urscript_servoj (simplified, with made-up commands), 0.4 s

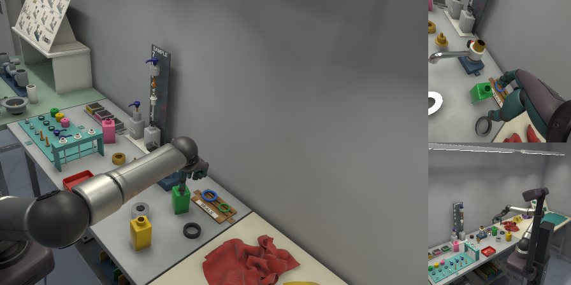R joints 89 55 85 92 -41 50 -22, 520 -242 144, 1 0 -100, 96 28 1, 68, tips 15 5 125, 24 88 125, 6 88 125, -10 40 66, -21 39 59. Torso joints 563. Base. Camera -160 -702 857, 72 41 -55, 56 -82 13
servoj([1.5562, 0.9554, 1.4890, 1.6029, -0.7235, 0.8666, -0.3890])
rq_move(74)
set_thumb([0.015, 0.005, 0.125])
set_index([0.024, 0.088, 0.125])
set_middle([0.006, 0.088, 0.125])
set_ring([-0.010, 0.040, 0.066])
set_little([-0.021, 0.039, 0.059])
set_torso([0.563])
set_base([0.000, 0.000, 0.0000])

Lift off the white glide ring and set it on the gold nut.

servoj([1.3112, 0.8347, 1.4516, 1.5574, -0.7326, 0.8414, -0.1593])
set_thumb([0.015, 0.005, 0.124])
set_middle([0.006, 0.087, 0.125])
